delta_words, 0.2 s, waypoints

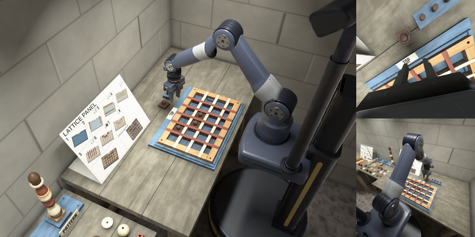R -24 1131 1196, 1 100 0, 67 -1 74, 40. Base. Camera 1227, 0 73 68, 100 1 0

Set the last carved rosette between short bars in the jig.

R left 40 down 6 away 23 ccw 4
